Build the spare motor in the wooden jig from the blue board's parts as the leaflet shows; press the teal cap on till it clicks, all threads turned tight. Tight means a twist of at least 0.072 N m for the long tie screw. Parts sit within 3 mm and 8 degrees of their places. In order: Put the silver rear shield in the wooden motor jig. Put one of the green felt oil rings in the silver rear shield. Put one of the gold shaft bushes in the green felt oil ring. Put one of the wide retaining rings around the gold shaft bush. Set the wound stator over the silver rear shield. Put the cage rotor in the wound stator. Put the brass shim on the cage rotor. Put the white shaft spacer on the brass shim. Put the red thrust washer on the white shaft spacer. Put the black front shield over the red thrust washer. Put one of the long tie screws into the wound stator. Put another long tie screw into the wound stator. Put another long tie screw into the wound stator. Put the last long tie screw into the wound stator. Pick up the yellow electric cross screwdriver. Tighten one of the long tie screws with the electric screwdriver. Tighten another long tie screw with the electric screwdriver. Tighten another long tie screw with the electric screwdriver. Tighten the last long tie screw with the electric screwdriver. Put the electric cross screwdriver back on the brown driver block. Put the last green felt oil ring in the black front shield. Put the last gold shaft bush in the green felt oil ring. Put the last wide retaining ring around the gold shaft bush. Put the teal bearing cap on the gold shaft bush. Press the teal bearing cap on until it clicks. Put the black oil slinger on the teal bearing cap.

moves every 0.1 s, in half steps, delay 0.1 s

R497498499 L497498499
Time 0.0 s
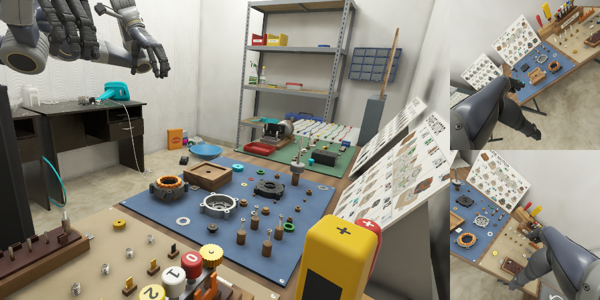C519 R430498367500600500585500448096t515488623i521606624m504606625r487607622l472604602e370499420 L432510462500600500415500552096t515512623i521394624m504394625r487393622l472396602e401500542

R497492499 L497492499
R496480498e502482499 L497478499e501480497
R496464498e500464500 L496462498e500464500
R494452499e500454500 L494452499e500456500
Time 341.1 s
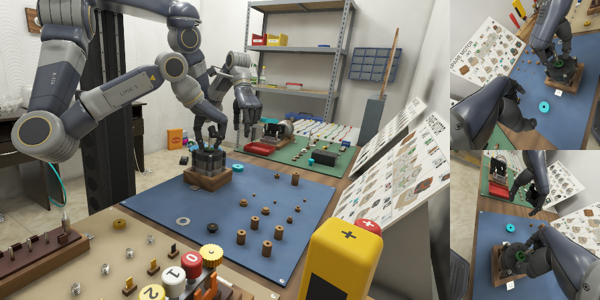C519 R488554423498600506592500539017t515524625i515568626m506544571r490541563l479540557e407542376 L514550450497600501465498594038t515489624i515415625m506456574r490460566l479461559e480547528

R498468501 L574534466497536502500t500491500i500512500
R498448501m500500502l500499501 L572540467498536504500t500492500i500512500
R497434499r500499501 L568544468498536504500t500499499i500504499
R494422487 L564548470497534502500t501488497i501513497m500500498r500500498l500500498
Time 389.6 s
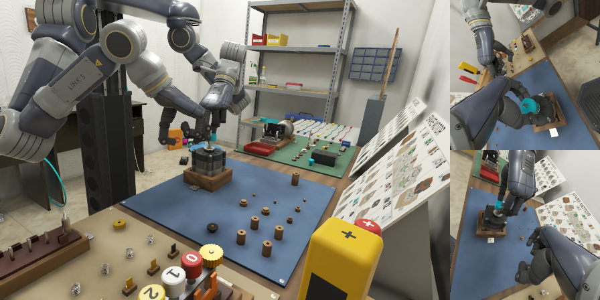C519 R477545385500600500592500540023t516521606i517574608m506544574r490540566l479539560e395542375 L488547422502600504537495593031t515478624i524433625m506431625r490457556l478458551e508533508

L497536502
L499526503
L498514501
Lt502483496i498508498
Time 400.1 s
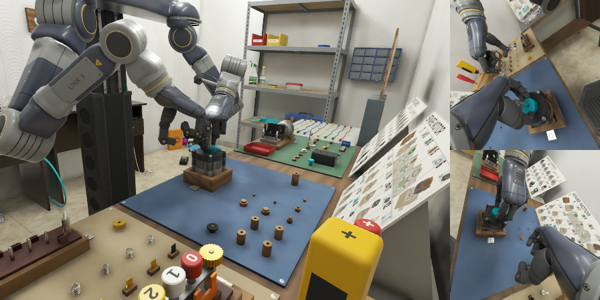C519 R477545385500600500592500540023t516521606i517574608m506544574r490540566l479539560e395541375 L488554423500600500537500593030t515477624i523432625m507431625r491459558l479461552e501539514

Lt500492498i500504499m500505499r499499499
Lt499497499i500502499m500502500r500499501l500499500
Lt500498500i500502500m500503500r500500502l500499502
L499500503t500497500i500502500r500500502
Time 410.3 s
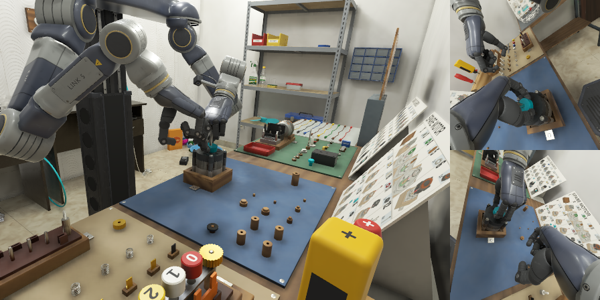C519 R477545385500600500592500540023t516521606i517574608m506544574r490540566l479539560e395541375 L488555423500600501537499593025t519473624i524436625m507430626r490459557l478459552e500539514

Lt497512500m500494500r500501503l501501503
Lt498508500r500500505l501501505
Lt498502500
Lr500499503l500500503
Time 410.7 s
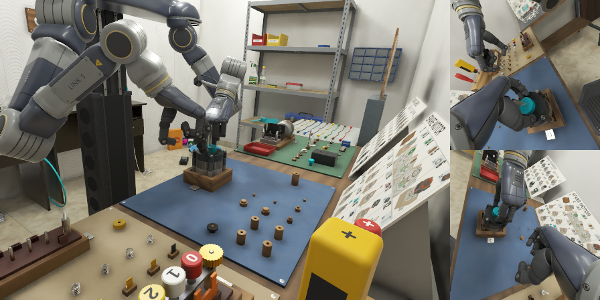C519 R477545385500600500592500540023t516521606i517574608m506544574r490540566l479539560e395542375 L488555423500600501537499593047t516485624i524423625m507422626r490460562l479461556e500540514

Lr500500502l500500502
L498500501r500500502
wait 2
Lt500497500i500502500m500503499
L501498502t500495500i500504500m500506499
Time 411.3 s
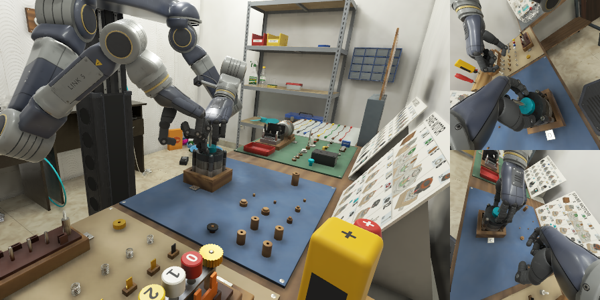C519 R477545385500600500592500540023t516521606i517574608m506544574r490540566l479539560e395542375 L488555423500600501537499593047t515484624i524422625m507422626r490460566l479461560e500540514

Lt500495500i500504500m500505500
Lt500496500i500504500m500504500
Lt500499500i500500501m499500500
Lt500495499i500502500m500502499r500500499l500500499
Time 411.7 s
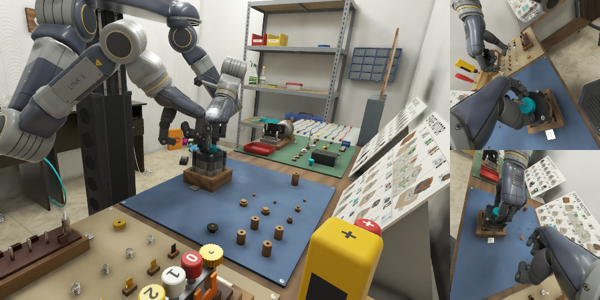C519 R477545385500600500592500540023t516521606i517574608m506544574r490540566l479539560e395542375 L489555423500600501537499593036t515479624i524427625m507428625r490460566l479461560e500539514

Lt500494499i500503499m500503499r500500497l500500497
Lm500503500
Lr500500497l501500497
Lr500500497
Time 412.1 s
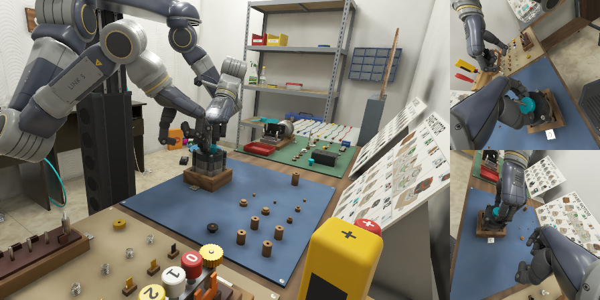C519 R477545385500600500592500540023t516521606i517574608m506544574r490540566l479539560e395542375 L489555423500600501537499593033t515477624i524429625m506428625r491460563l479461557e500539514

L498498501m500503499l500499498
L498496501r499499498
L498494501t500495499l500499499
L498494501
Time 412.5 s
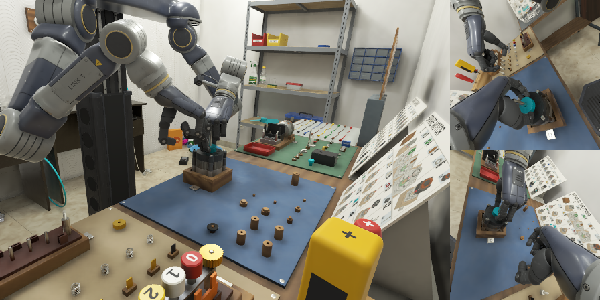C519 R477545385500600500592500540023t516521606i517574608m506544574r490540566l479539560e395542375 L488555423500600501537499593033t515477624i524429625m506429625r490459560l479460555e500539514

hold
L498496501
hold
hold
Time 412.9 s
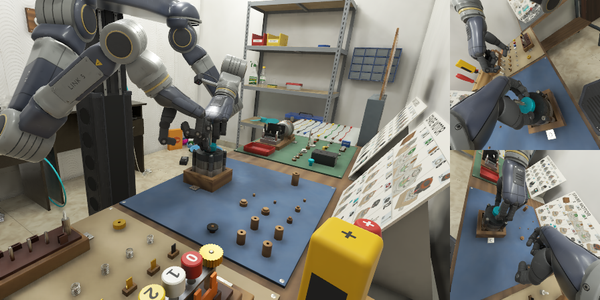C519 R477545385500600500592500540023t516521606i517574608m506544574r490540566l479539560e395542375 L488554423500600501537499593033t515477624i524429625m506429625r490459560l479459554e501539513

hold
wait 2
L499492503
L499486503
L498486501
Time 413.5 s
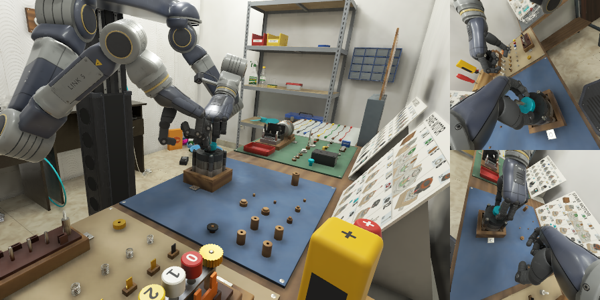C519 R477545385500600500592500540023t516521606i517574608m506544574r490540566l479539560e395542375 L489553423500600501537499593033t515477624i524429625m506429625r490459560l479459554e501539513

L498490501
L498492501
L499496503
L499504503
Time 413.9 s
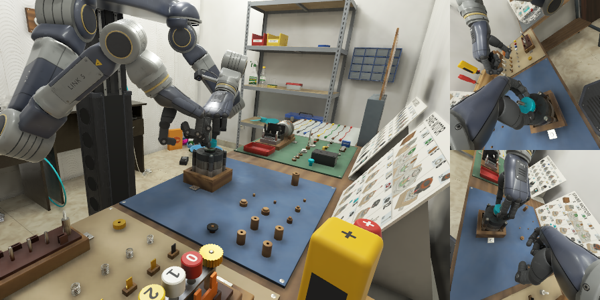C519 R477545385500600500592500540023t516521606i517574608m506544574r490540566l479539560e395542375 L488551423500600501537499593033t515477624i524429625m506429625r490459560l479459554e502538512

L498512501
L498514501
L498512501
L499508503
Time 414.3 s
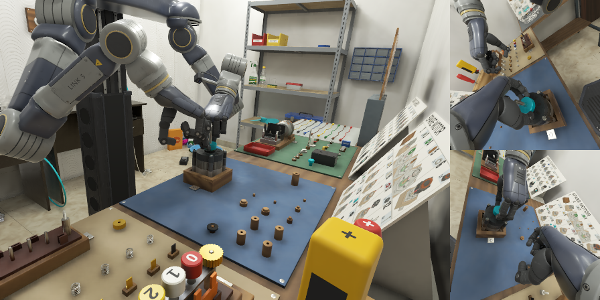C519 R477545385500600500592500540023t516521606i517574608m506544574r490540566l479539560e395542375 L489553423500600501537499593033t515477624i524429625m506429625r490459560l479459554e501539513

L499506503
L498504501
L498504501
hold
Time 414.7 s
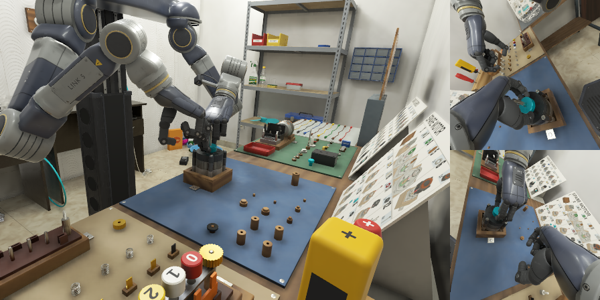C519 R477545385500600500592500540023t516521606i517574608m506544574r490540566l479539560e395542375 L489555423500600501537499593033t515477624i524429625m506429625r490459560l479459554e500539514

hold
L498498501
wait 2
Lt500498500m500502499
Lt500499500m500501500
Lt500501500i500498500m500498500
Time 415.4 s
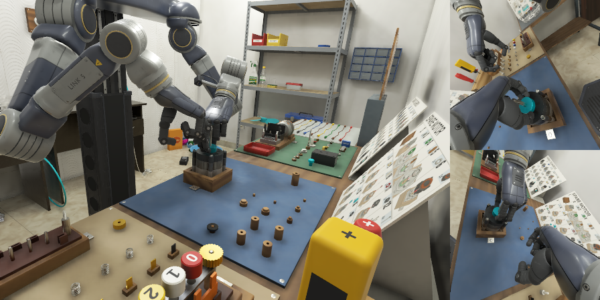C519 R477545385500600500592500540023t516521606i517574608m506544574r490540566l479539560e395542375 L489555423500600501537499593033t515477624i524429625m506429625r490459560l479459554e500540514

Lt500503500i500497500m500497500
Lt500503500i500496500m500497500
Lt500503500i500499500m500497500
Li500499500r500500502l500500502
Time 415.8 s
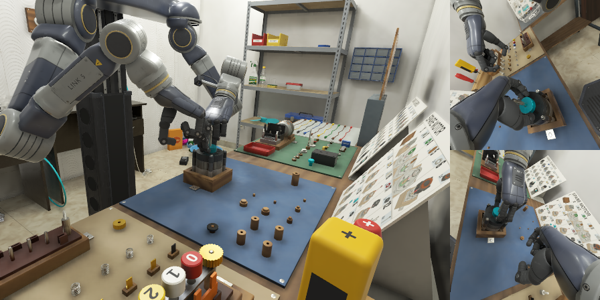C519 R477545385500600500592500540023t516521606i517574608m506544574r490540566l479539560e395542375 L489555423500600501537499593040t515481624i524426625m506425625r490459560l479459554e500540514

Lt500502500i500499501r500499503l500500503
Li500498501r500499503
Lr500500502l500500502
Lr500500502
hold
L498494501r500500501l500501501
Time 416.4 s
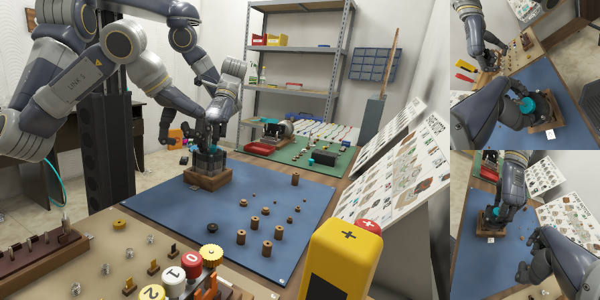C519 R477545385500600500592500540023t516521606i517574608m506544574r490540566l479539560e395542375 L489555423500600501537499593043t515482624i524424626m506424625r490459564l478460558e500540514

L498482501r500501501e515488497
L498476501e521484495
L499476503r500501501l501500501
L499484503
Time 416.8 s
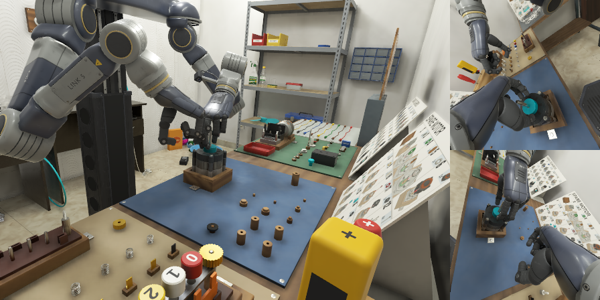C519 R477545385500600500592500540023t516521606i517574608m506544574r490540566l479539560e395541375 L489552423500600501537499593043t515482624i524424626m506424625r490459565l478461559e502538513

L498492501l501500501
hold
hold
hold
Lt500492500i500509500m500508500
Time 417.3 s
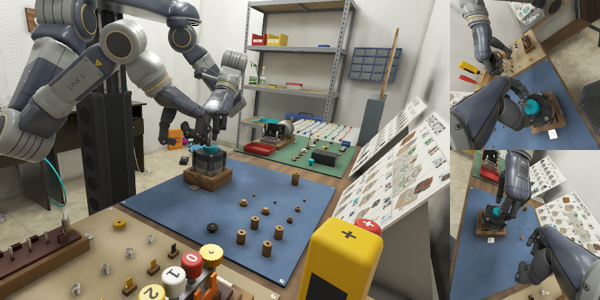C519 R477545385500600500592500540023t516521606i517574608m506544574r490540566l479539560e395542375 L488550423500600501537499593043t515482624i524424626m506424625r490460566l479461560e504537512

Lt500488500i500513500m500512500
Lt500489500i500513500m500512500
Lt500492500i500506500m500505500
Lt500497500i500503500m500504500
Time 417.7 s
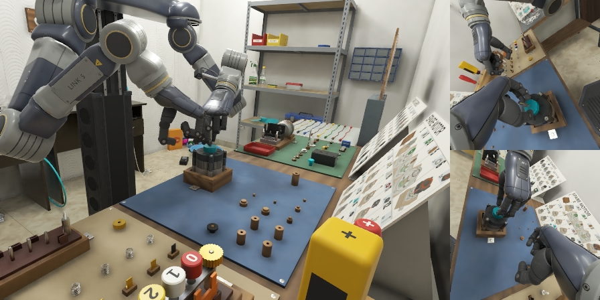C519 R477545385500600500592500540023t516521606i517574608m506544574r490540566l479539560e395542375 L489550423500600501537499593019t515471624i524437626m506436625r490460566l479461560e504537512

Lt500497500
Lt500498499i499503499
Lt501492498i499505499m500504499r500500498l500500498
Lt500500501i500499500m500501500r500500501l500501500
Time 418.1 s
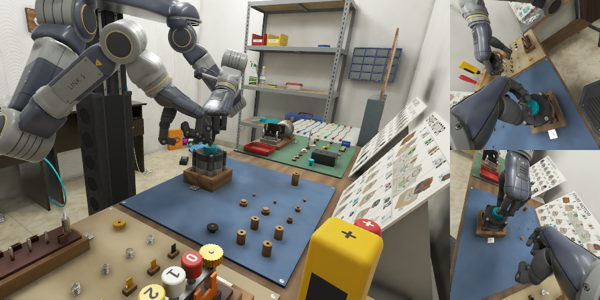C519 R477545385500600500592500540023t516521606i517574608m506544574r490540566l479539560e395542375 L489550423500600501537499593012t515467624i523440625m506439625r490460566l479461560e504537512

Lt500502501i500498500r500500501
Lr500500501l500500501
Lm500499500
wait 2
L499500503
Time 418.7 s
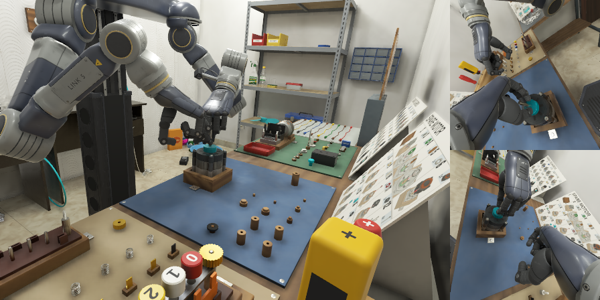C519 R477545385500600500592500540023t516521606i517574608m506544574r490540566l479539560e395542375 L489550423500600501537499593013t515467624i523439625m506439625r490460566l479461560e504537512

L499504503
L498506501
L498506501
L498506501
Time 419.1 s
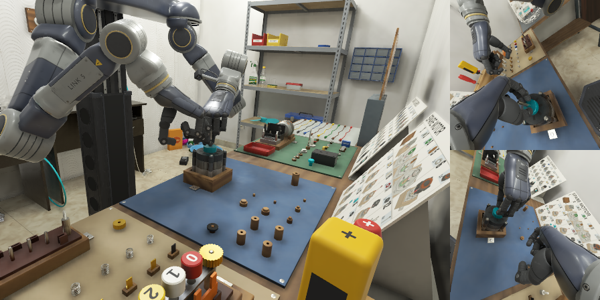C519 R477545385500600500592500540023t516521606i517574608m506544574r490540566l479539560e395542375 L489551423500600501537499593013t515467624i523439625m506439625r490460566l479461560e503537513

L499508503
L499508503
L499512503
L499514503
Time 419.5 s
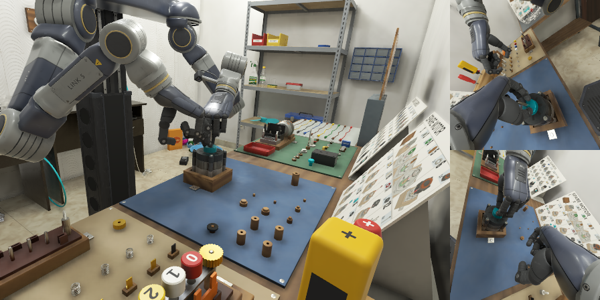C519 R477545385500600500592500540023t516521606i517574608m506544574r490540566l479539560e395541375 L488552423500600500537500593013t515468624i523439625m506439625r490460566l479461560e502538513

Li501500501
Lt499500500
L498512501
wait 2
L499504503t499504500i500494500m500495500
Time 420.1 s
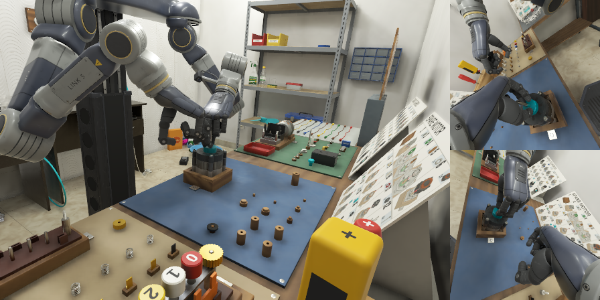C519 R477545385500600500592500540023t516521606i517574608m506544574r490540566l479539560e395542375 L489552423500600500536500593013t516468624i524440625m506439625r490460566l479461560e502538513

L499496503t499514500i501483500m500487500
L498490501t499520500i501479499m500484500
L497488502t500512500i500483499
L497490502i499496500
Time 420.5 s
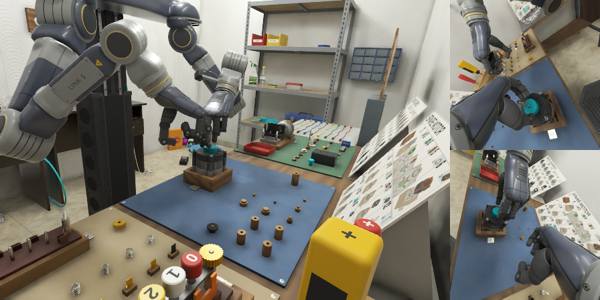C519 R477545385500600500592500540023t516521606i517574608m506544574r490540566l479539560e395542375 L489551423500600501537499593045t514483624i525422625m506425625r490460566l479461560e503537512

Lt501500500i499502501
L498496501
hold
hold
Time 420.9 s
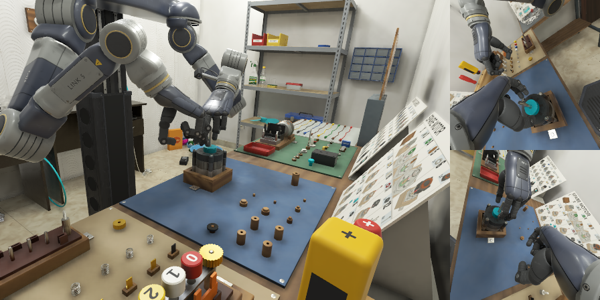C519 R477545385500600500592500540023t516521606i517574608m506544574r490540566l479539560e395541375 L489550423500600501537499593048t515485624i524422626m506422625r490460566l479461560e504537512

hold
L499500503
L499502503
L498504501
L498508501
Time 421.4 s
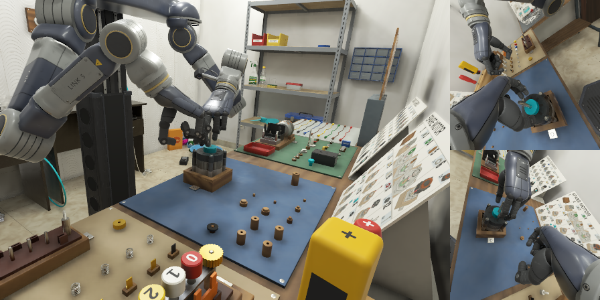C519 R477545385500600500592500540023t516521606i517574608m506544574r490540566l479539560e395542375 L489550423500600501537499593048t515485624i523422626m506422625r490460566l479461560e503537512

L498510501
L499512503
L499512503
L498512501
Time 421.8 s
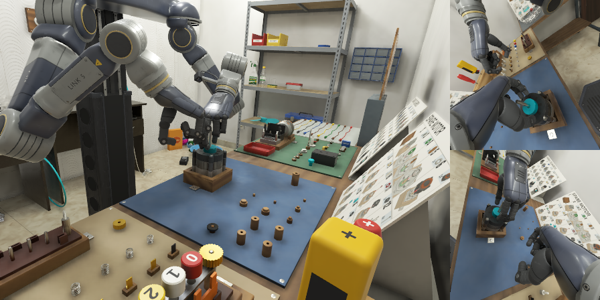C519 R477545385500600500592500540023t516521606i517574608m506544574r490540566l479539560e395542375 L489553423500600501537499593048t515485624i523422626m506422625r490460566l479461560e502538513

L498508501
L498504501
L498502501
hold
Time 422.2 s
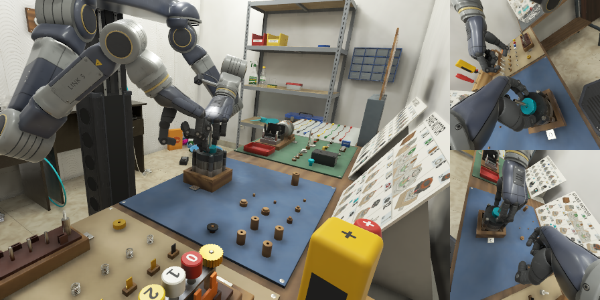C519 R477545385500600500592500540023t516521606i517574608m506544574r490540566l479539560e395542375 L489554423500600501537499593048t515485624i523422626m506422625r490460566l479461560e501539513

L499500503
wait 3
L498500501t500495500i500505500m500505500
L498502501
Lt500495500i500506500m500505500
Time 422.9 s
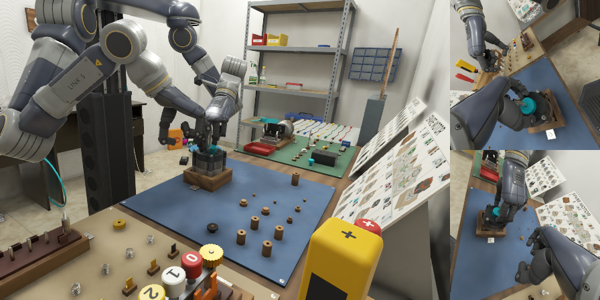C519 R477545385500600500592500540023t516521606i517574608m506544574r490540566l479539560e395542375 L489555423500600501537499593045t515484624i523423626m506423625r490460566l479461560e501539514

Lt500496500m500503500
Lt500497500r500500499l500500499
Lr500499500l501500500
Lt500497500i500503500m500501500r500500499l500500499
Lt500497499i500503499r500500497l500500498
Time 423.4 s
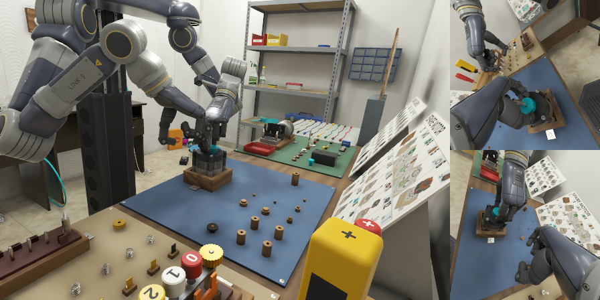C519 R477545385500600500592500540023t516521606i517574608m506544574r490540566l479539560e395542375 L489555423500600501537499593035t515478624i523429626m506428625r490460566l479461559e500539514

Lt500496499i500504499m500503499
Lr500500497l501500497
L498498501t500496500r500499498l501499498
L498496501m500502500r500499498
L499494503t500495499
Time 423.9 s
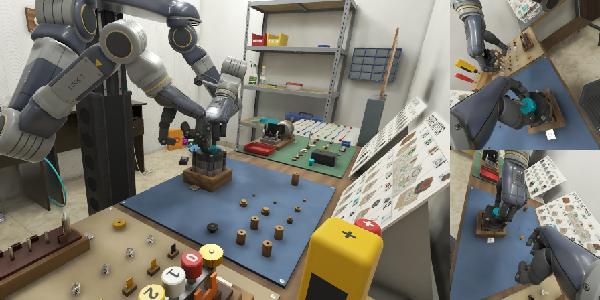C519 R477545385500600500592500540023t516521606i517574608m506544574r490540566l479539560e395542375 L489555423500600501537499593033t515478624i524431625m506429625r490460562l479460556e500539514

L499494503t500496499i500502500l500500499
Lt500497499
L498494501t500498500l500500501
Li499502500m500502500r500500501
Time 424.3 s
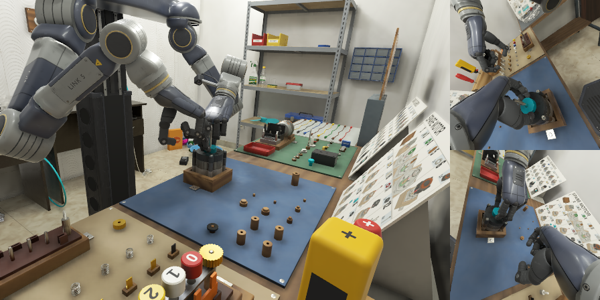C519 R477545385500600500592500540023t516521606i517574608m506544574r490540566l479539560e395542375 L489554423500600501537499593033t515478624i524430626m506429625r490459561l479460555e501539514

Lt500499500i499501500r500500502
Lm500501500l500501501
Lr500500502l500501501
hold
Lt500499500l501500501
hold
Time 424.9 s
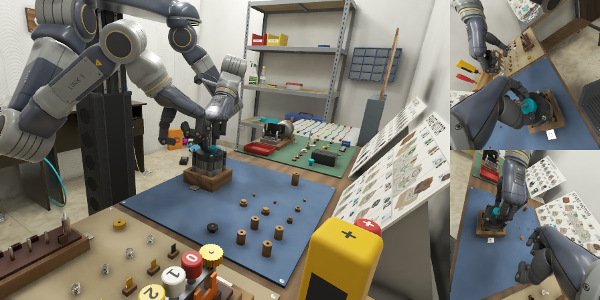C519 R477545385500600500592500540023t516521606i517574608m506544574r490540566l479539560e395542375 L488554423500600501537499593033t515478625i523431626m506429626r490459564l479461558e501539513

hold
Lt500499500i500501500
Lt500499500i500499500m500500501l499500500
Lt500501500i500498500m500498500
Lt500503500i500497500m500497500
Lt500505500i500496500m500496499
Lt500509500i500490500m500492500l501500500
Lt500515500i500484500m500485500r500500501l501500501
Lt500521500i500478500m500479500
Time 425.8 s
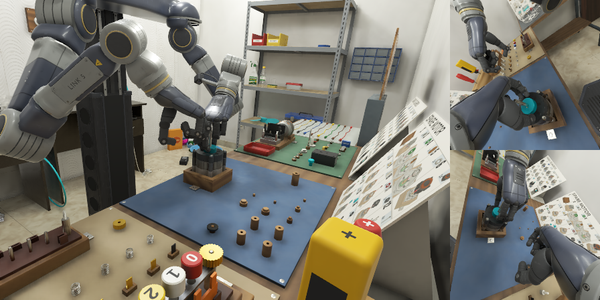C519 R477545385500600500592500540023t516521606i517574608m506544574r490540566l479539560e395542375 L489554423500600501537499593045t515484625i524425626m506424626r490459564l478461558e501539513

Lt500517499i500482499m500482499r500501502l500500501
Lt500510499i500490499l500500501
hold
Lt500501500
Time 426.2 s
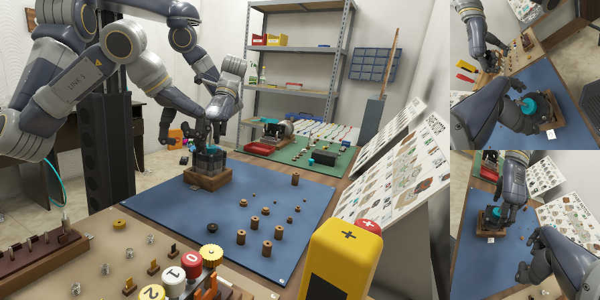C519 R477545385500600500592500540023t516521606i517574608m506544574r490540566l479539560e395542375 L489554423500600501537499593088t515505624i524402625m506402625r490460566l479461559e501539513

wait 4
L499500503500502500500
hold
L498498501502504499500
L498498501502506499500
